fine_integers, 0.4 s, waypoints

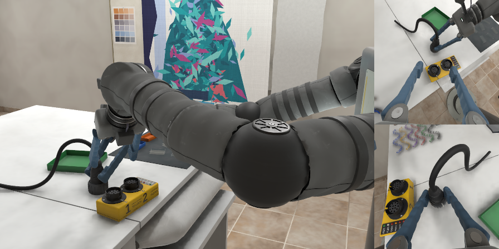R 773 -50 53, 35 67 -66, 88 -47 0, 39. L 677 68 159, 35 -52 -78, -83 -56 0, 75. Camera 379 835 487, 15 -94 -30, -99 -16 -1
77304,-4978,5315,-21641,-13016,-9831,3888,67745,6791,15858,23857,-12677,8445,7502

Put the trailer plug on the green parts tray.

77292,-4967,8665,-21649,-13012,-9841,0,67740,6791,15854,23857,-12676,8445,7502
